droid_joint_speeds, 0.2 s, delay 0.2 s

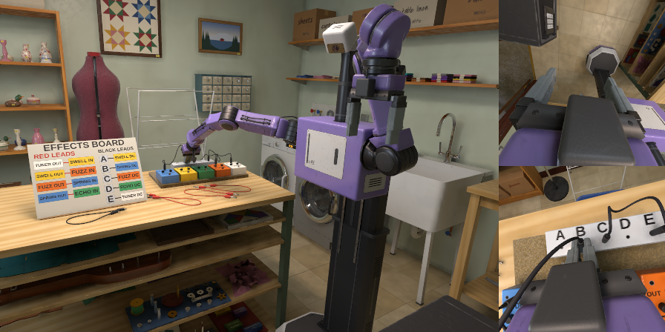R joints 105 36 -60 62 57 -26 17, 323 -883 945, -1 -66 -75, -100 2 0, 11. L joints 170 -20 -47 93 59 -115 -6, 383 393 1304, 0 0 -100, 0 -100 0, 94. Torso joints 775. Base. Camera 966 857 1413, -50 -82 -26, -86 51 3

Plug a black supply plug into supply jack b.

[-0.04, 0.01, 0.00, -0.04, 0.00, -0.01, 0.04, 0.73, -0.01, -0.01, 0.01, -0.01, 0.01, 0.00, 0.01, 0.00, 0.000, 0.000, 0.000, 0.00]
